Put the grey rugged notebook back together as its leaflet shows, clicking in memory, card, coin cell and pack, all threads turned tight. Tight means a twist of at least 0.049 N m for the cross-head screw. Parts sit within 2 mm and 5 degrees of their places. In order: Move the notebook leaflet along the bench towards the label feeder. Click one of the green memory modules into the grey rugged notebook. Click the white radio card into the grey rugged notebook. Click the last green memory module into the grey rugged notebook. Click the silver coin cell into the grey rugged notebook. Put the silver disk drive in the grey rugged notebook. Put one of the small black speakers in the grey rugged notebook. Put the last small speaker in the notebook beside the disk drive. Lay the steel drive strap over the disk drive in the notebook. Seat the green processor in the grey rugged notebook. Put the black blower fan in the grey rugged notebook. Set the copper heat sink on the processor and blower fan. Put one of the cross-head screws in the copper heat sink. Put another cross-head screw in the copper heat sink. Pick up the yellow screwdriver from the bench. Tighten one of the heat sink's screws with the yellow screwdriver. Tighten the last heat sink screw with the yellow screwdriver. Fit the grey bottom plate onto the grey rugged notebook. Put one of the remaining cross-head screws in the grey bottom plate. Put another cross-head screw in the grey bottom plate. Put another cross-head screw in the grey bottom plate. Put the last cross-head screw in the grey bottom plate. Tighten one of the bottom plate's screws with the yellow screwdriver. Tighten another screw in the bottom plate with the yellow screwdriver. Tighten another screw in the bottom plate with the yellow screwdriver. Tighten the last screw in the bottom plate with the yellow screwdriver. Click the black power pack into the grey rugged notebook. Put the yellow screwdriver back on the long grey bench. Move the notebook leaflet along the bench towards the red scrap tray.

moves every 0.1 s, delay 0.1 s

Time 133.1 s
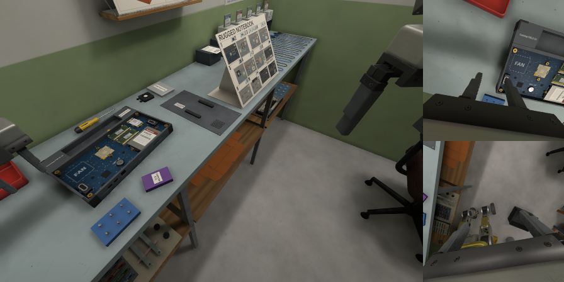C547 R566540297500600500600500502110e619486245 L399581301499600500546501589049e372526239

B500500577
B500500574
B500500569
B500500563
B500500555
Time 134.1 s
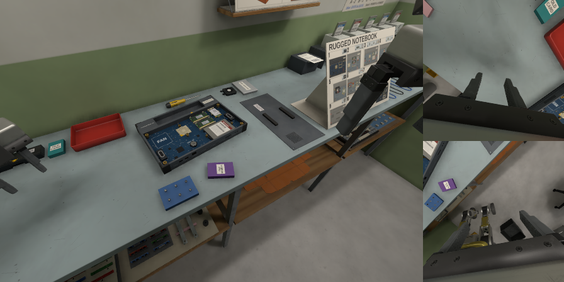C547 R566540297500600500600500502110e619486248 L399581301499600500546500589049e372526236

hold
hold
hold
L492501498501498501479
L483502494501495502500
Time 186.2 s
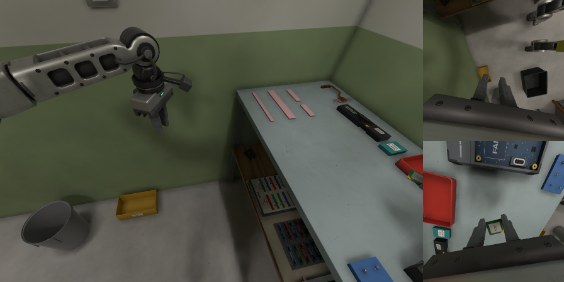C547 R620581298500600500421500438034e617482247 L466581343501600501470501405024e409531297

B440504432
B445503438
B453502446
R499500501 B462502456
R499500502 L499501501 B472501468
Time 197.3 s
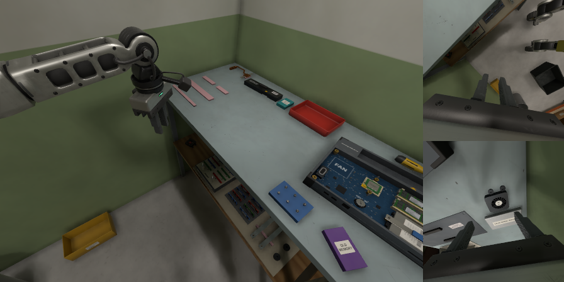C547 R688595268519589458590501543088e631528241 L466581343501600501470501405024e411531296

R500513500500500499500
R500508500
R500504500
hold
hold
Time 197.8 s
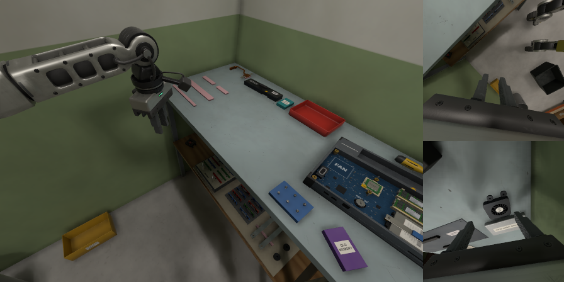C547 R689602267519588457592500539088e631530243 L466581343501600501470501405024e411531296

hold
hold
R500494500
R500488501500499500500
R496481503501495501500
R490478507502490502500
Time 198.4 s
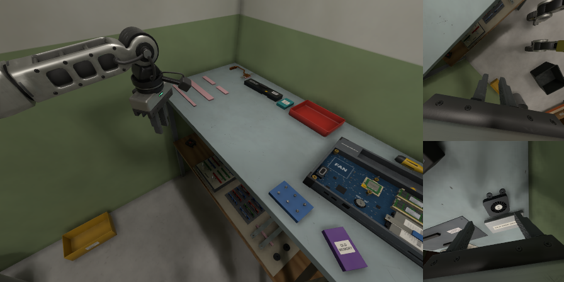C547 R689599268519588457591500541088e631529242 L466581343501600501470501405024e411531296

R482480513504480502500
R473484520505471504500e501486467
R466488524506465506500e499490469
R462492527506461507500
R459494527504459508500
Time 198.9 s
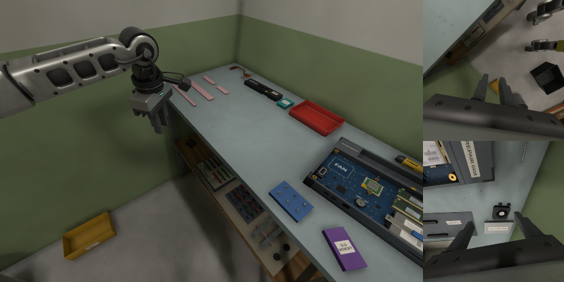C547 R678590276529592474567500574088e631522227 L466581343501600501470501405024e411531296

R458494528503459509500
R458493528502459510500
R457493527501459510500
R457493526500459509500
R457493525498459509500
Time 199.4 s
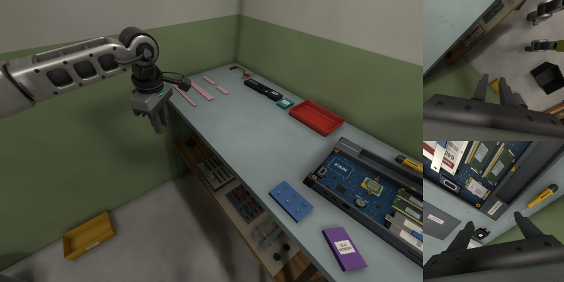C547 R653586292521598502489501599088e630519221 L466581343501600501470501405024e411531296

R457492524497459509500
R457493523496460509500
R460493521495462507500
R465494519495466505500
R475495513496476504500
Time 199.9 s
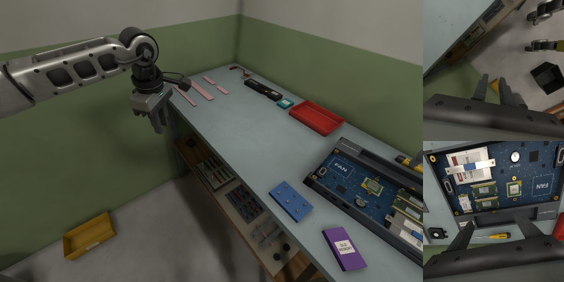C547 R631582304504600504425500566088e631521229 L466581343501600501470501405024e411531296

R484497508497485502500
R493499503498493501500
R498500501
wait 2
B499500499
B498500490
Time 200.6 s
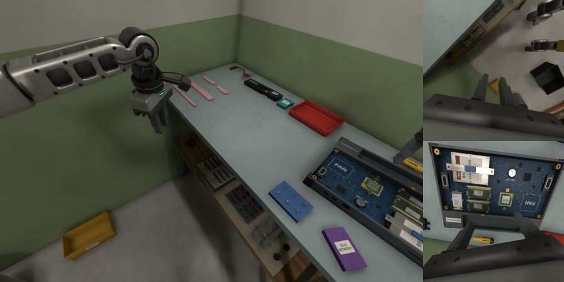C547 R625581307500600500413500550088e631524236 L466581343501600501470501405024e411531296

B497500473
R501500499 L501500500 B496500455
L502500500 B494500444
R501500499 B494500441
B494501446
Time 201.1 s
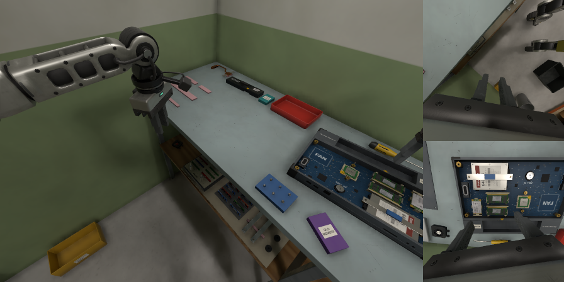C547 R625581307500600500413500550088e631524235 L466581343501600501470501405024e411531296

B496501459
B497500477
R499500501
L499500500
R499500501
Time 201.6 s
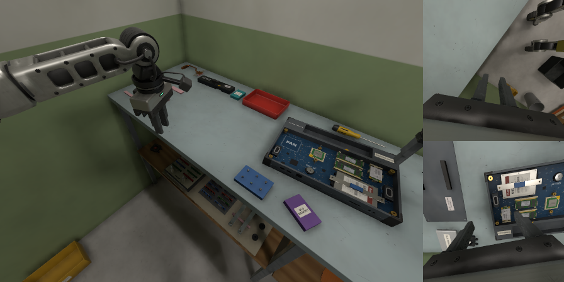C546 R625581307500600500413500550088e631524235 L466581343501600501470501405024e411531296

hold
hold
hold
hold
R506502502502502499478
R515505505505504497500
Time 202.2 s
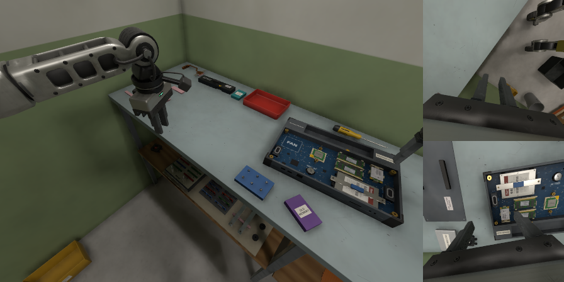C547 R625581307500600500413500550088e631524236 L466581343501600501470501405024e411531296

R528510509509507494500
R539514513513510491500
R549516515516513488500
R555516516517513487500
R558515515515512487500
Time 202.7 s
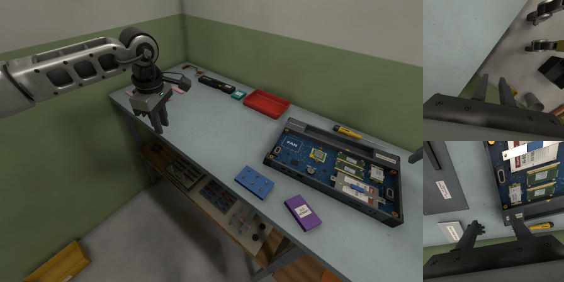C547 R641587313515597517422501563066e631522232 L466581343501600501470501405024e411531296

R558513513512510489500
R553510510508507492500
R547509506505504495500
R533511503
R520513501501501499500
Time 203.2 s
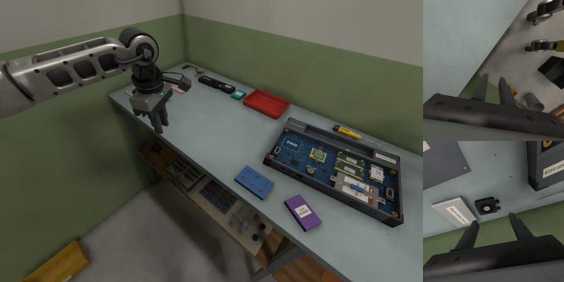C547 R670593319534589531433500574066e631524235 L466581343501600501470501405024e411531296

R508514501
R502514501
R500512500
R500507500
hold
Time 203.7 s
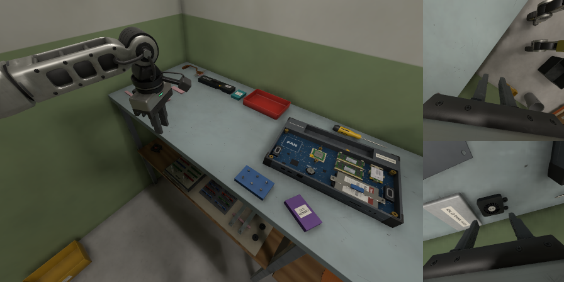C547 R675601319535588531433500575066e631527239 L466581343501600501470501405024e411531296

hold
R500500500
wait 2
R500502500
R499505500
R499509500
R499512500
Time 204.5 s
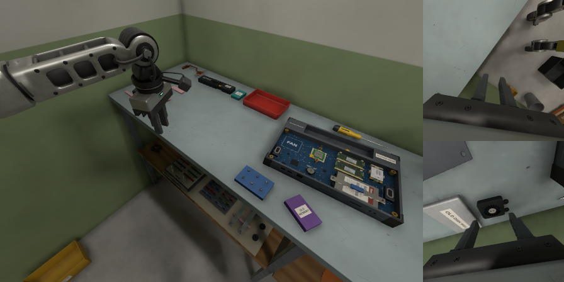C547 R675602319535588531434500575066e631527239 L466581343501600501470501405024e411531296

R499512500
R499509500
R500506500
R500503500
R500501500
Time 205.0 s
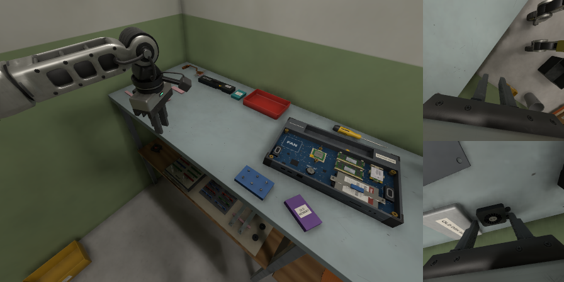C547 R675607319535588531434500575066e631528241 L466581343501600501470501405024e411531296

hold
R500500500500500500460
R500500500500500500460
R500500500500500500460
R500500500500500500490
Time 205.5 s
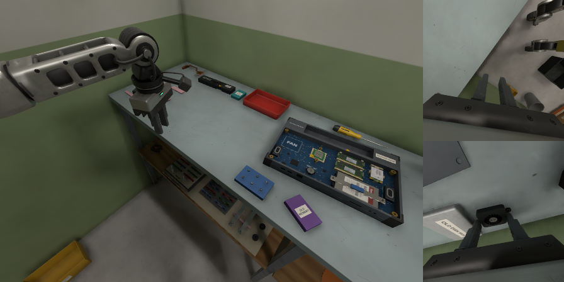C547 R675608319535588531434500575055e631529241 L466581343501600501470501405024e411531296

R500500500500500500490
R500500500500500500490
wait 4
R500494500
R500486500
R500475500
R499468498
R495468497
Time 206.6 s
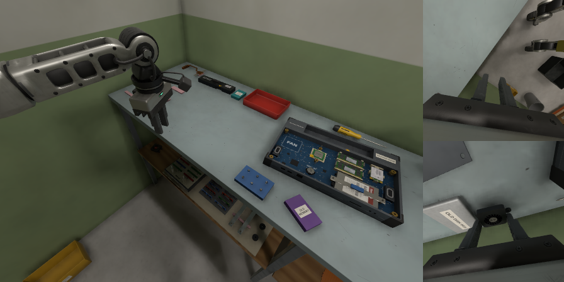C547 R675600319535588531434500575055e631527239 L466581343501600501470501405024e411531296

R493475497
R495488501
R499500506
R502511507
R503517505
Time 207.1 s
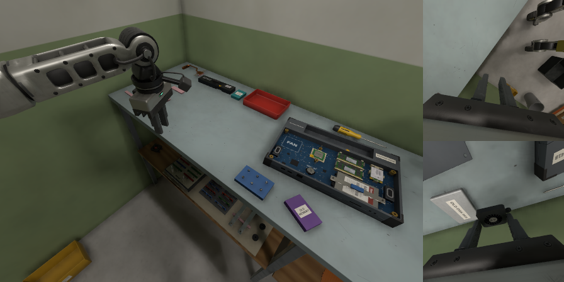C547 R673592320535588531434500575055e631524236 L466581343501600501470501405024e411531296

R502520502
R501521501
R500520500
R500519500
R500516500
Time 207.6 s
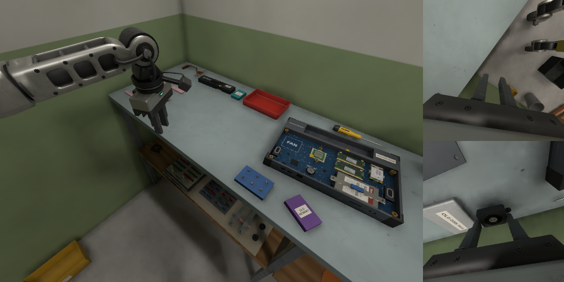C547 R673602320535588531434500575055e631527240 L466581343501600501470501405024e411531296

R500512500
R499507500
R500503500
R500501500
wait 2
R500501500500500500511
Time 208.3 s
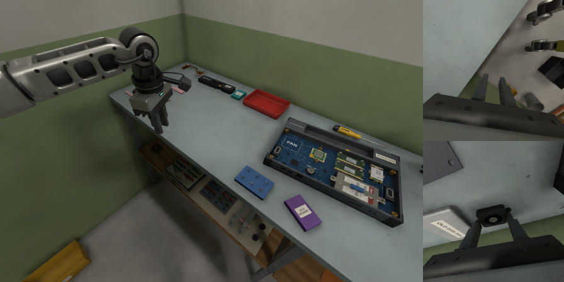C547 R673608321535588531434500575055e631529242 L466581343501600501470501405024e411531296

hold
hold
hold
R500498500
R500495500
R501487500
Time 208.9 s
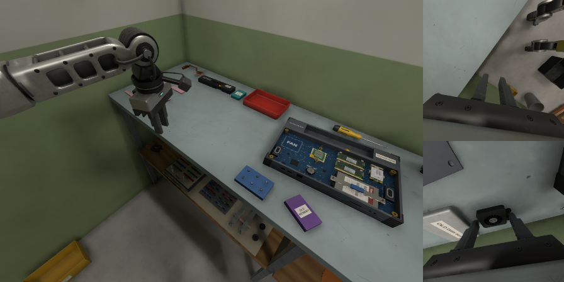C547 R673608321535588531434500575066e631529242 L466581343501600501470501405024e411531296

R500479500
R495473498499501500500
R489470494499504502500
R476473489497510504500
R460479482495516506500
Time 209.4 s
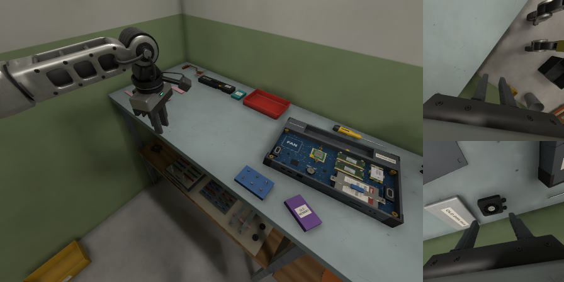C547 R672598320535589530435500576066e631525237 L466581343501600501470501405024e411531296

R447485476494520509500e501494487
R440489472494523511500e501497489
R436491471495525512500e500498490
R435491471496526512500
R434491472497526513500
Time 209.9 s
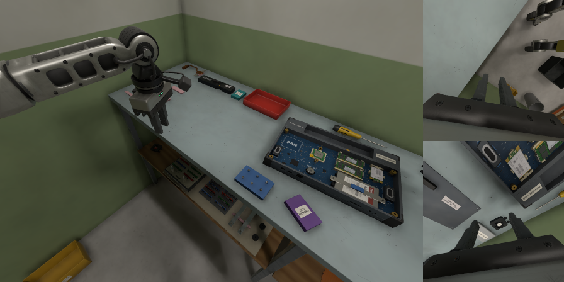C547 R647588308529595512463499593066e631522231 L466581343501600501470501405024e411531296

R434490473498525513500
R436491474498524513500
R440491476499523513500
R451493481500519511500
R466495487501513507500
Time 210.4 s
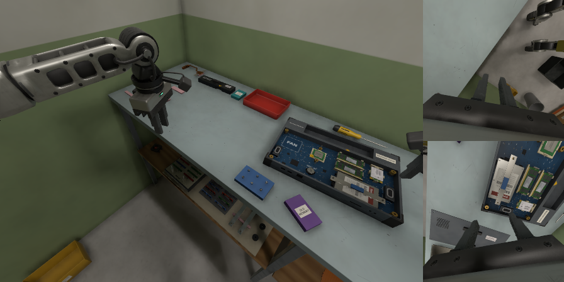C547 R610582293507600500512500599066e631520226 L466581343501600501470501405024e411531296

R480498492500507504500
hold
hold
R500500501500500501500
hold
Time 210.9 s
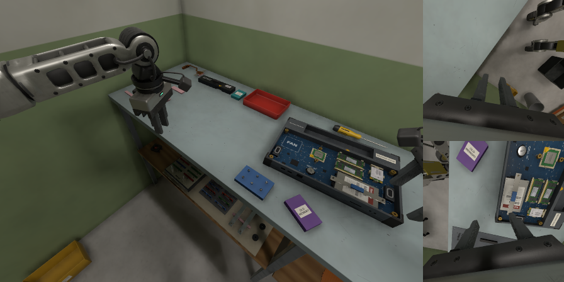C547 R600581289501600500525500597066e631519225 L466581343501600501470501405024e411531296

R500500500
B500500503
B501500511
B503500523
R499500501 L499500500 B505500535
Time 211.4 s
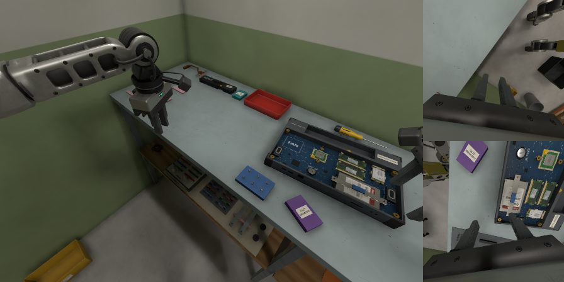C546 R600581289500600500525500597066e631519225 L466581343501600501470501405024e411531296

B506500545
L499500500 B506500555
R499500500 B507501563
L499500500 B508501570
R499500501 B509501574
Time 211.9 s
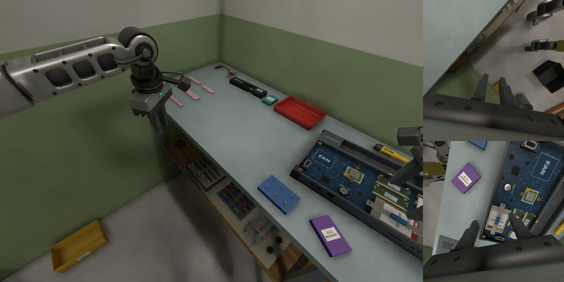C546 R600581289500600500525500597066e631519225 L466581343501600501470501405024e411531296

B509500577
B509500578
B509501578
B509501575
B509501570
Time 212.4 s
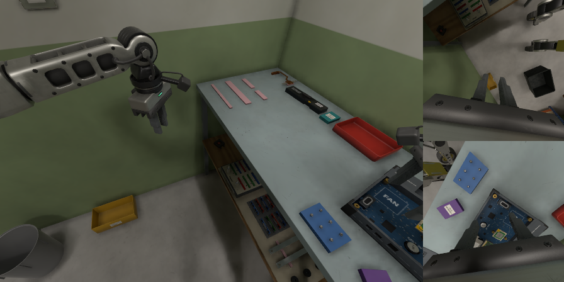C547 R600581289500600499525501597066e631520225 L466581343501600501470501405024e411531296

B508500563
B506500555
B505500545
R501500499 B504500535
R501500499 L501500500 B503500523
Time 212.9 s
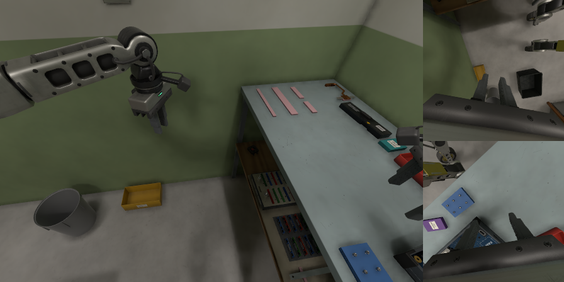C547 R600581289500600499525501597066e631520227 L466581343501600501470501405024e410531294

B501500511
L502500500 B497500503
B488500501
R500500499 B477500503
B465500505
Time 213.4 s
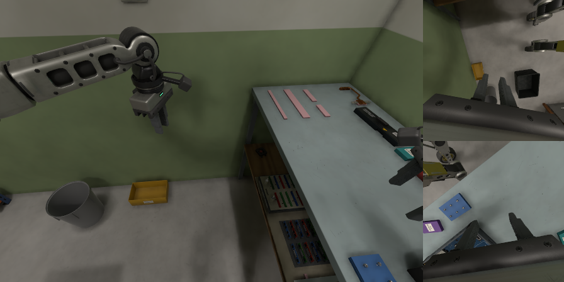C547 R600581289500600499525501597066e631519223 L466581343501600501470501405024e411531295

B456500506
B448500507
B442500508
B437499509
B434499509
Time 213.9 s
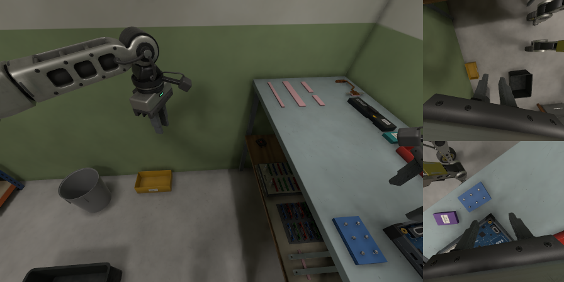C547 R600581289500600499525500597066e631519224 L466581343501600501470501405024e411531296

B433499509
B434500508
B437500508
B442500508
B449499507
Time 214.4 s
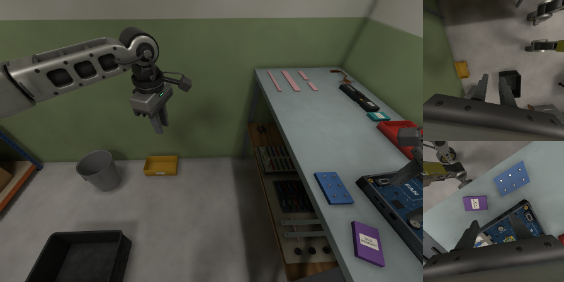C546 R600581289500600500525500597066e631519225 L466581343501600501470501405024e411531296

B457499506
B466500505
B476500503
R500500501 B488500501
hold
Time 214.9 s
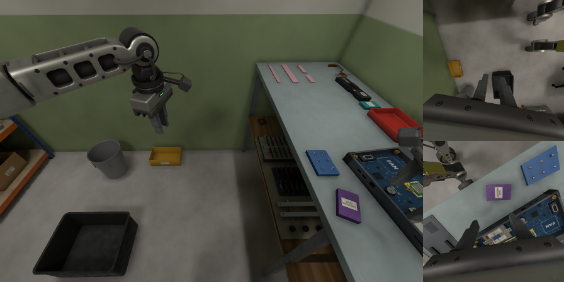C546 R600581289500600500525500597066e631519224 L466581343501600501470501405024e411531295

hold
hold
hold
hold
hold
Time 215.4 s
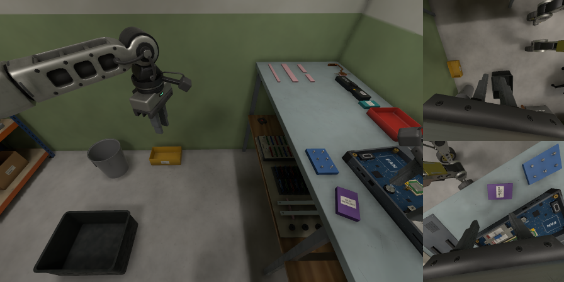C546 R600581289500600500525500597066e631519225 L466581343501600501470501405024e411531296

R506501498500505498503
R515503495499511496500
R527506490497520494500
R537509486495528492500
R545510483494534490500
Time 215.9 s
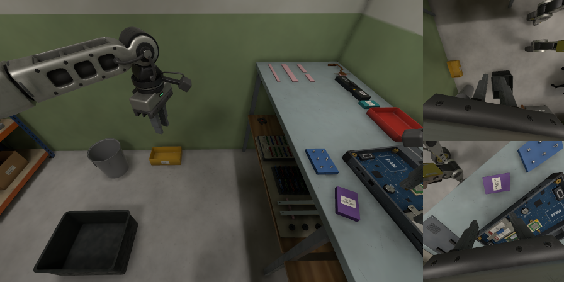C547 R606582287505600497540501592069e630518222 L466581343501600501470501405024e411531296

R549510481492537490500
R549511480490537491500
R548511479490536492500
R548509475490532494500e500501500
R548507470491527496500e500502498
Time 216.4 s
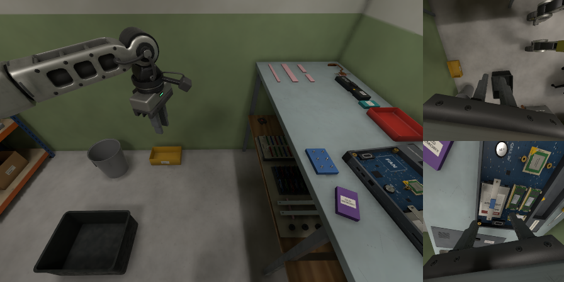C547 R629588278513597477585501553069e630516221 L466581343501600501470501405024e411531296

R549505464493521498500
R550503460495515498500
R551503457496512498500
R550503457496511499500
R551503457496510500500
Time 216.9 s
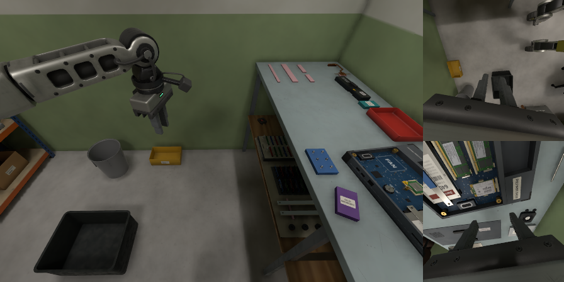C547 R655591259505592460599500513069e629514218 L466581343501600501470501405024e411531296

R550503458497510500500
R544505462497509499500
R537508469497507499500
R525512480498504500500
R514516490499502500500
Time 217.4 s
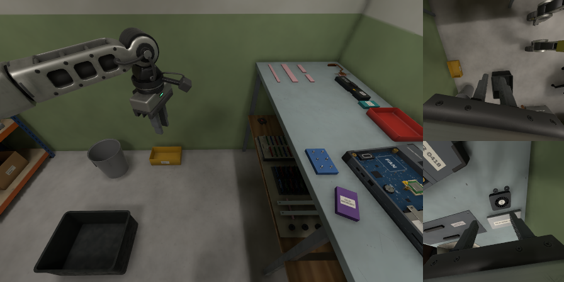C546 R683594235496589454600500492069e630517223 L466581343501600501470501405024e411531296

R505517497
R501516500
R500512500
R500508500
R500504501
